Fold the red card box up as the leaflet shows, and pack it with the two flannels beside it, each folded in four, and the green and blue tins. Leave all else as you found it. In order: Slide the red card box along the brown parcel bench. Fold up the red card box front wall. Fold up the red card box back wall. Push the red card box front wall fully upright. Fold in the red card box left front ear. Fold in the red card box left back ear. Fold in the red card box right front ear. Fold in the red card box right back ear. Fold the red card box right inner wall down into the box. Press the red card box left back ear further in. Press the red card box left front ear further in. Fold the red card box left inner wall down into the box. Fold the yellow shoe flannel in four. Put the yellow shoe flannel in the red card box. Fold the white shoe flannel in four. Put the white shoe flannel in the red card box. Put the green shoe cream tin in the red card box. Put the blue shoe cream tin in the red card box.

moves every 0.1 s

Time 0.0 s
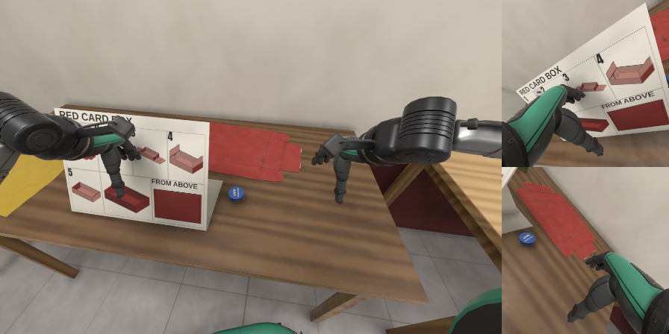C544 R545579324499600500485500599096t515488623i521606624m504606625r487607622l472604602e623523257 L429579326500600501516501401096t515512623i521394624m504394625r487393622l472396602e390575243 E491538

hold
E510500
E535501
E569503
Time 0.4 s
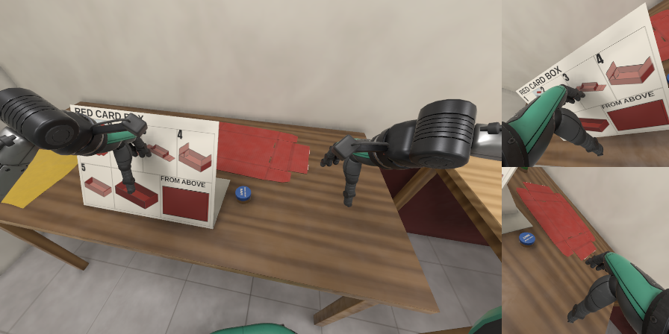C544 R552579320499600500492500600096t515488623i521606624m504606625r487607622l472604602e625523247 L436579331500600501508501400096t515512623i521394624m504394625r487393622l472396602e391575251 E495538

E600504
E620505
E622505
E607505
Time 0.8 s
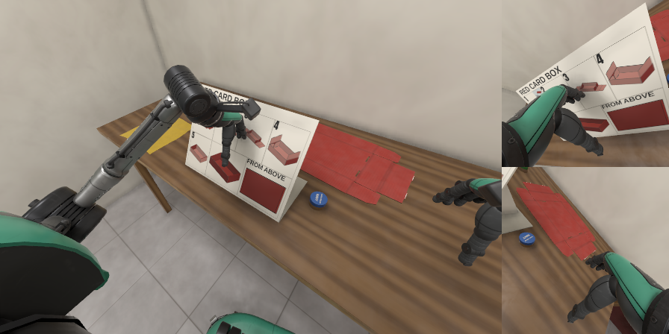C545 R589578285499600500540500592096t515488623i521606624m504606625r487607622l472604602e619523186 L492579349500600501461501408096t515512623i521394624m504394625r487393622l472396602e415575300 E523539

E576503
hold
hold
hold
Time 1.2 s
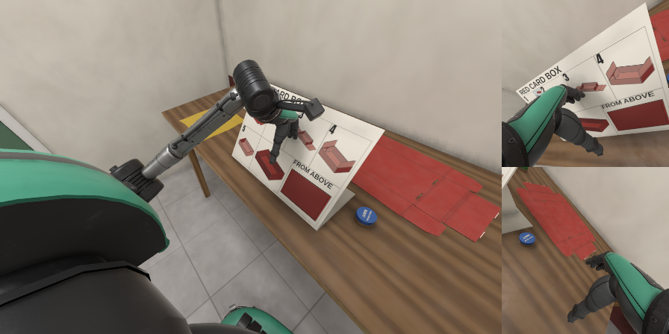C545 R598578266499600500557500582096t515488623i521606624m504606625r487607622l472604602e609523163 L516579348500600501443501418096t515512623i521394624m504394625r487393622l472396602e430575315 E535540

hold
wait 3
R500498500 L500498500
R500494500e499490500 L500494500e501495499
R500488499e498478500 L500488499e501490497
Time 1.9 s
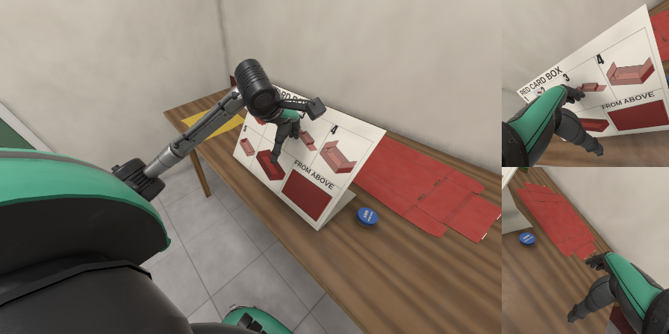C544 R598578266499600500558500582096t515488623i521606624m504606625r487607622l472604602e608522163 L517578348500600501443501418096t515512623i521394624m504394625r487393622l472396602e431575315 E535540

R499482499e496468500 L499482499e500483496
R499478499e496465500 L499478499e500480496
R500475499e496464500 L500475500e502478497
R500475499e496465499 L500475500501500500500e502478497
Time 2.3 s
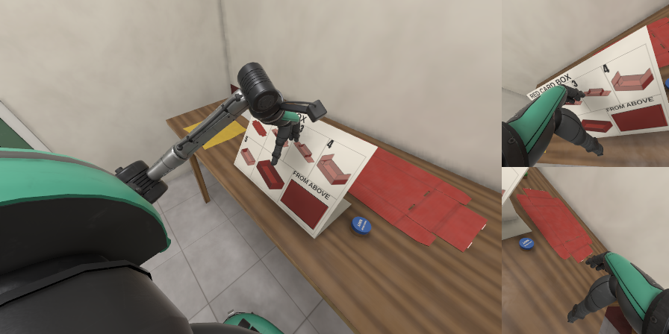C543 R600578268500600500558500582096t515488623i521606624m504606625r487607622l472604602e609517166 L519578351500600501443501418096t515512623i521394624m504394625r487393622l472396602e434576317 E535540

R500477500e496468500 L500476500e501478497
R500478500e497470501 L500478500e500479497
R500480500e497471501 L500481500e500479496
R500481500e497471501 L500482500e500479496
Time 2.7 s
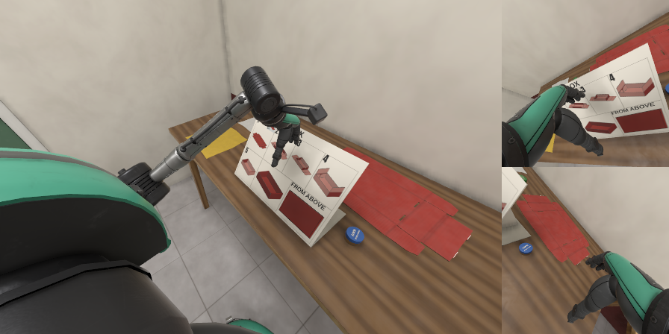C542 R602578271499600500558500582096t515488623i521606624m504606625r487607622l472604602e609514168 L520578353501600502443502418096t515512623i521394624m504394625r487393622l472396602e436576318 E535540

R500480500e497472501 L500480500e500479497
R500481500e498474501 L500481500e500480497
R500480500e498475501 L500481500e500480497
R500479500e498474501 L500480500e501479498
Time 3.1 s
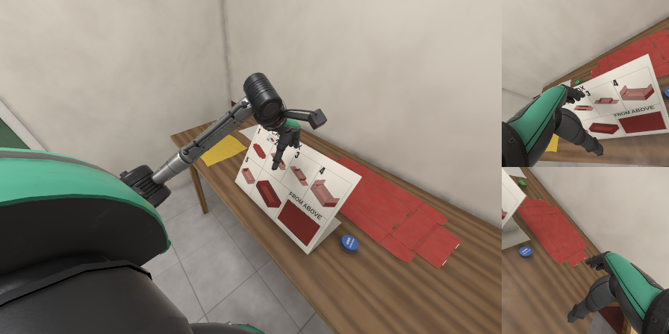C541 R603579272499600500558500582096t515488623i521606624m504606625r487607622l472604602e609510171 L522579355501600502443502418096t515512623i521394624m504394625r487393622l472396602e437576319 E535540

R500481500e498475501 L500481500e500480498
R500482500e499477501 L500481500499500500500e501481498
R500482500e499477501 L500481500e501481498
R501481500e499477501 L500481500e500481497
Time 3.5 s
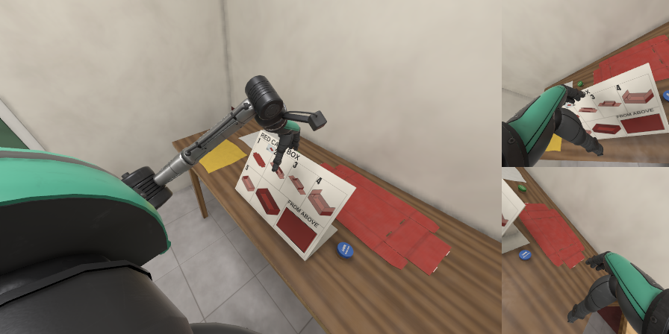C540 R604579274499600500558500581096t515488623i521606624m504606625r487607622l472604602e609510173 L523579357500600501443501418096t515512623i521394624m504394625r487393622l472396602e439577320 E535540

R501480500e499477501 L500481500e500480497
R500479500e499476501 L500479500e501479498
R499480500e499476501 L500480500e501480498
R500483500e500478501 L500483500e500482497
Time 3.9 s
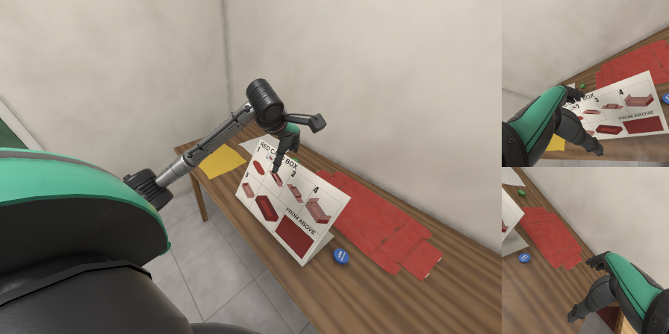C540 R605580275499600500558500581096t515488623i521606624m504606625r487607622l472604602e609509174 L523580357500600501443501418096t515512623i521394624m504394625r487393622l472396602e440578320 E535540

R500487500e501480502 L500488500e499484496
R500492500e501487502 L500493500e499490497
hold
hold
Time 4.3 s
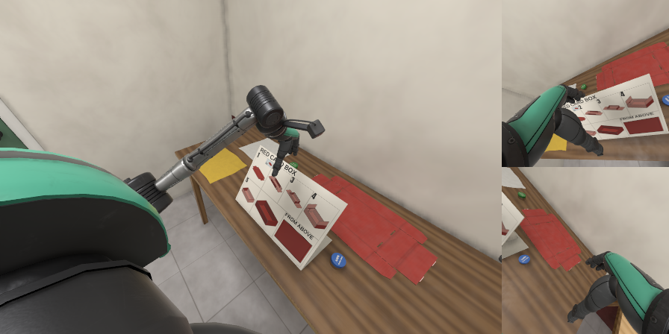C539 R605583275499600500558500581096t515488623i521606624m504606625r487607622l472604602e610509175 L524583358500600501443501418096t515512623i521394624m504394625r487393622l472396602e439580319 E535540

hold
hold
hold
E495501
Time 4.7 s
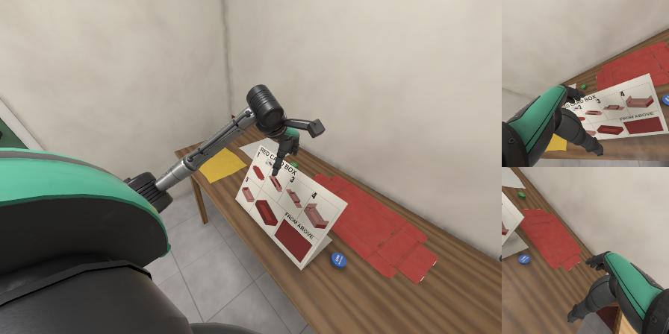C539 R605582275499600500558500581096t515488623i521606624m504606625r487607622l472604602e610509175 L523582358500600501443501418096t515512623i521394624m504394625r487393622l472396602e439580319 E535540

E474503
E445505
E422507
E418507
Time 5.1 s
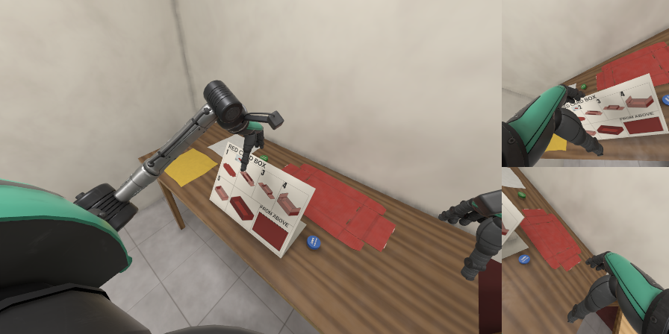C540 R595582294499600500542500591096t515488623i521606624m504606625r487607622l472604602e618509196 L500582360500600501458501409096t515512623i521394624m504394625r487393622l472396602e424579307 E525541

E437505
hold
hold
hold
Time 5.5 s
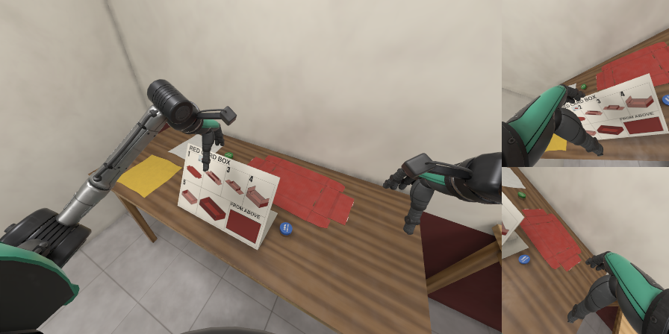C541 R579581313499600500522500598096t515488623i521606624m504606625r487607622l472604602e622509222 L472582357500600501479501402096t515512623i521394624m504394625r487393622l472396602e409579289 E512542

hold
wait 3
E491502
E468508
E436515
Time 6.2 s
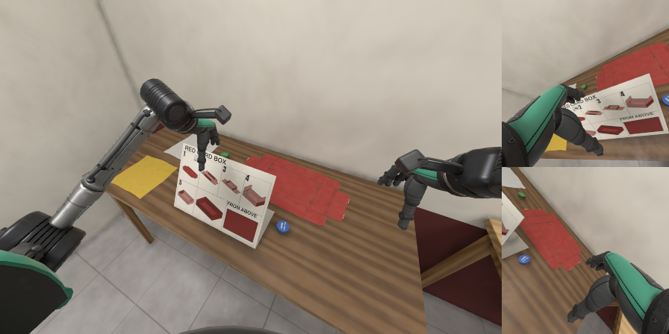C542 R577581315499600500520500598096t515488623i521606624m504606625r487607622l472604602e622509225 L469581357500600501481501402096t515512623i521394624m504394625r487393622l472396602e408579287 E511542

E403523
E377529
E362532
E360533
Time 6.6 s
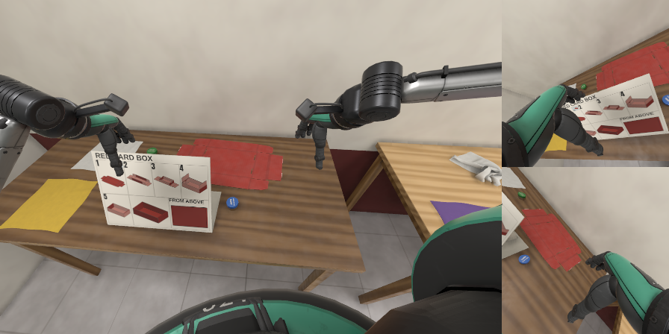C547 R536579340499600500479500598096t515488623i521606624m504606625r487607622l472604602e614506276 L420579335500600501522501403096t515512623i521394624m504394625r487393622l472396602e392577247 E487548

E372530
E397524
E432516
hold
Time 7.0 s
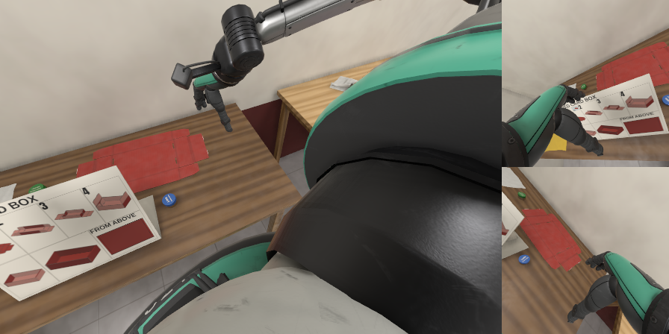C555 R472577345499600499430500571096t515488623i521606624m504606625r487607622l472604602e572504332 L376577279499600501571501429096t515512623i521394624m504394625r487393622l472396602e400574190 E455555

hold
hold
hold
hold
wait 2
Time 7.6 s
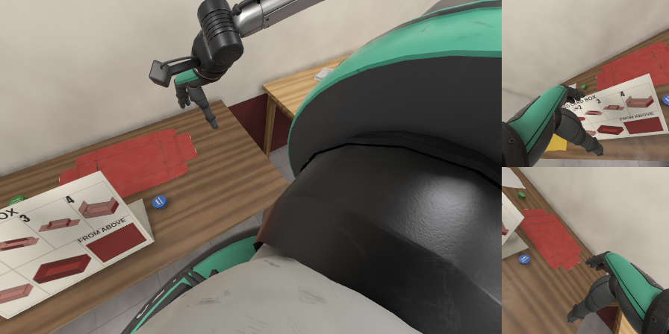C555 R466576344499600499426500568096t515488623i521606624m504606625r487607622l472604602e567504336 L374577273499600501574501433096t515512623i521394624m504394625r487393622l472396602e402574185 E452556

R500501500 L500501500
R500505500e500505500 L500505500e501507502
R500511500e500512500 L500511500e501514502
R500517500e500519500 L501517500e500520502
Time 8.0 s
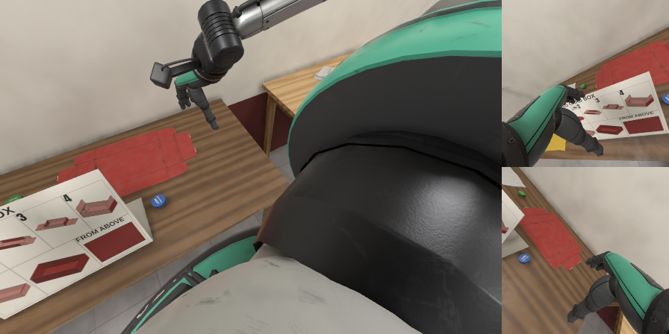C556 R466577344500600499426500568096t515488623i521606624m504606625r487607622l472604602e566503336 L374578273499600500574501433096t515512623i521394624m504394625r487393622l472396602e403574185 E452556

R500520500e500522500 L500520500e500523502
R500525500e499524501 L500524500e501525501
R500525500e499524502 L500525500e501524500
R500522500e499522501 L500522500e500522501
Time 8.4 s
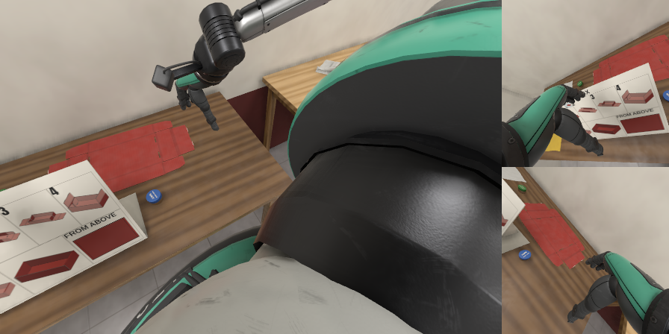C556 R467579343500600499426500568096t515488623i521606624m504606625r487607622l472604602e567503336 L375579272499600500574501433096t515512623i521394624m504394625r487393622l472396602e404575184 E452556

R500520500e500522501 L500520500e499522502
R500520500e500524501 L500520500e499522502
R500520500e500524502 L500520500e499522502
R500519500e500523501 L500519500e498521502
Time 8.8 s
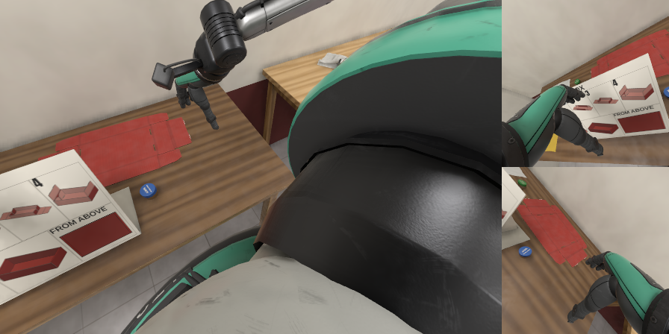C556 R468578342500600499426500568096t515488623i521606624m504606625r487607622l472604602e568504335 L376579271499600500574501433096t515512623i521394624m504394625r487393622l472396602e405575184 E452556

R500520500e500524502 L500520500e498522502
R500521500e500525502 L500521500e498523502
R500520500e500526502 L500521500e498523502
R500520500e501527502 L499520500e498523503
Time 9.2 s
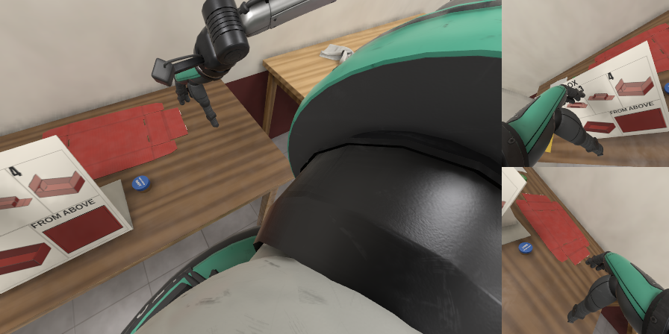C557 R470578341500600499426500568096t515488623i521606624m504606625r487607622l472604602e570505335 L378578270499600500574501433096t515512623i521394624m504394625r487393622l472396602e406575183 E452556

R500521500e500527503 L499521500e498523502
R500520500e501527503 L500520500e498523502
R500520500e501527503 L500520499e497522502
R500520500e501529503 L500520500e497523503
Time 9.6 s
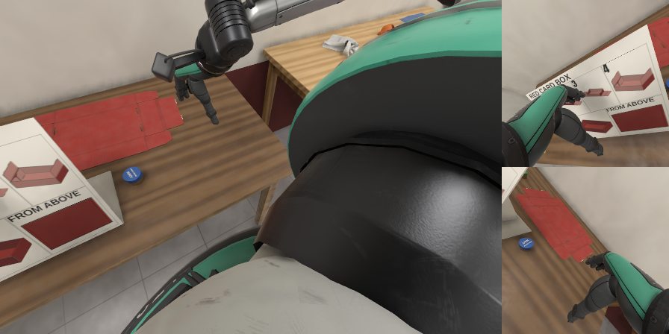C558 R472577339500600499426500568096t515488623i521606624m504606625r487607622l472604602e573507334 L380577268499600500574501433096t515512623i521394624m504394625r487393622l472396602e407576182 E452556

R500521500e501531503 L500521500e497524503
R500519500e502533503 L501518500e497524504
R500515500e503533502 L501514499e495522505
R501509499e503526501 L500509499e496516505
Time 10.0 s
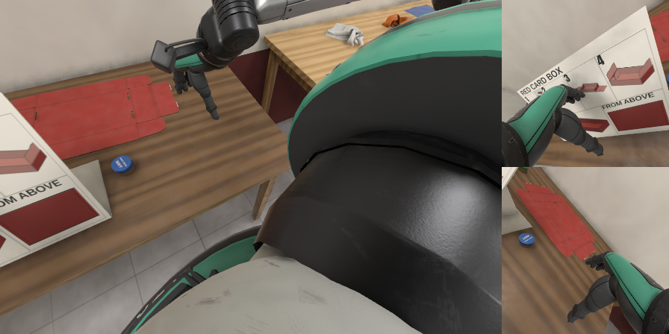C559 R474575337499600500427500568096t515488623i521606624m504606625r487607622l472604602e577512332 L382575266499600501574501433096t515512623i521394624m504394625r487393622l472396602e408577181 E452556

Re502512500
hold
hold
hold
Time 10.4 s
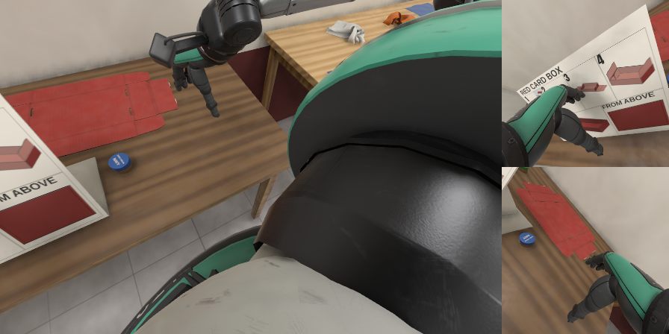C560 R475573336499600500427500568096t515488623i521606624m504606625r487607622l472604602e578513332 L383573266499600501574501433096t515512623i521394624m504394625r487393622l472396602e408577181 E452556

hold
hold
E514493
E541479
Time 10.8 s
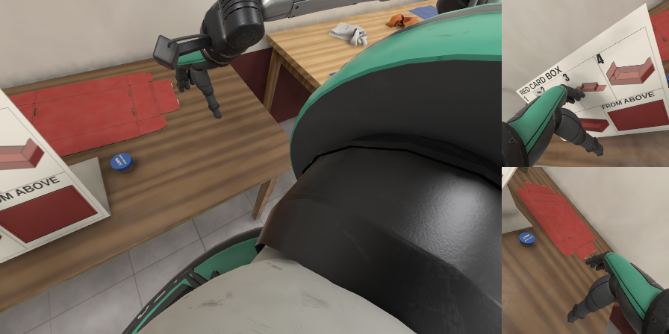C559 R476573336500600499427500569096t515488623i521606624m504606625r487607622l472604602e579513331 L383574267499600501573501432096t515512623i521394624m504394625r487393622l472396602e407577182 E453556

L501500500 E572464
E592454
E592454
E570465
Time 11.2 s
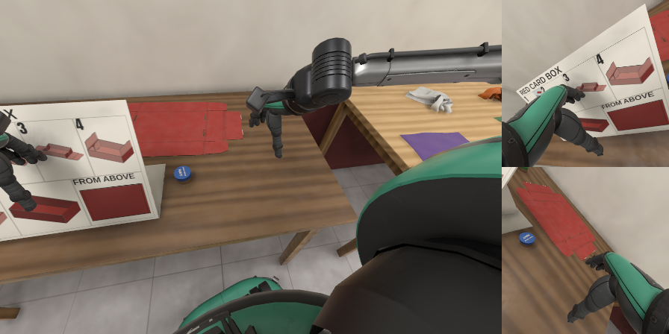C550 R516576334499600500458500591096t515488623i521606624m504606625r487607622l472604602e610516291 L404576304499600501543501410096t515512623i521394624m504394625r487393622l472396602e395580217 E475545

hold
hold
hold
hold
hold
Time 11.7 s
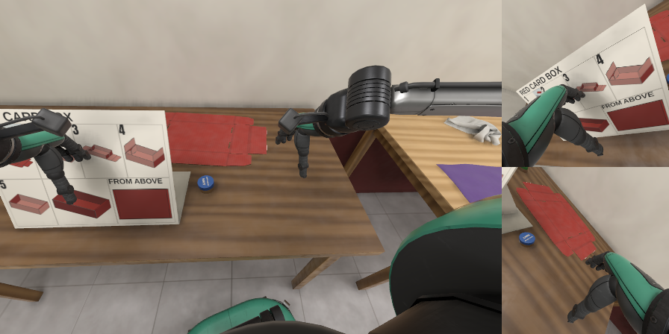C548 R526577331499600500467500594096t515488623i521606624m504606625r487607622l472604602e615517280 L412577312500600501534501406096t515512623i521394624m504394625r487393622l472396602e395580226 E480542

R500500500
hold
R500500501
R502499505501501501500
R505497512502503502500
R508495521502505504500
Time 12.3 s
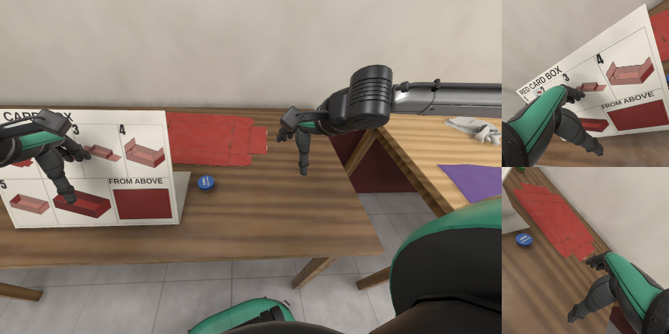C548 R527577333498600501468499595096t515488623i521606624m504606625r487607622l472604602e616518279 L412577312500600501534501406096t515512623i521394624m504394625r487393622l472396602e395580226 E480542

R512494529503507505500e504520498
R516494535504509506500e504529498
R520496540504510506500e504534498
R523500544504511507500e501538499
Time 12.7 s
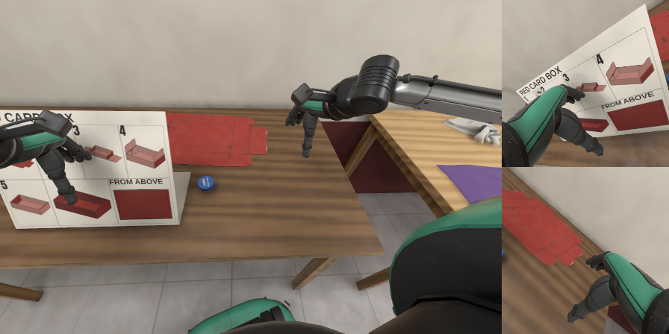C548 R533574349490599507481492598096t515488623i521606624m504606625r487607622l472604602e618530278 L412578312500600501534501406096t515512623i521394624m504394625r487393622l472396602e395581226 E480542

R524505545504512507500e498541501
R522511545503512507500e492545505
R519519544501511507500e486549508
R512526542499509506500e479549512
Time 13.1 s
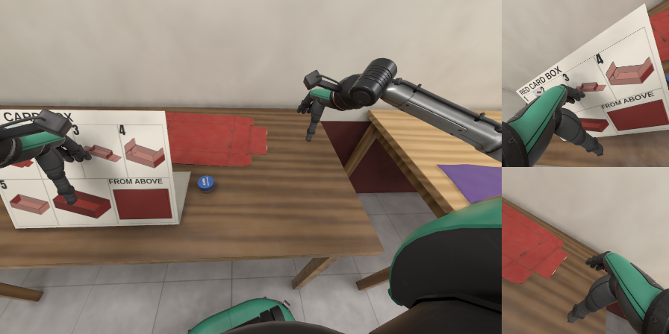C548 R543579369480597512499488599096t515488623i521606624m504606625r487607622l472604602e614549280 L412577312500600501534501406096t515512623i521394624m504394625r487393622l472396602e395580226 E480542

R501534539498507504500e472548516
R488538535497505503500e465544520
R475540530496503502500e458539522
R462539525496500500500e453533524
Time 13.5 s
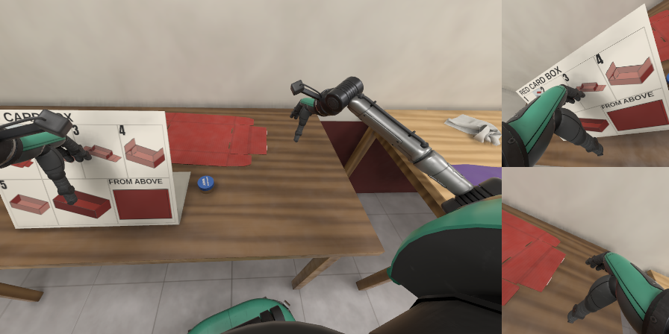C548 R538595384475597507507494600096t515488623i521606624m504606625r487607622l472604602e600568289 L412577312499600501534501406096t515512623i521394624m504394625r487393622l472396602e395580226 E480542

R450536520496497498500e448526525
R442531516496494496500e445519525
R436523511498492495500e445512523
R433517506499491494500e446506520
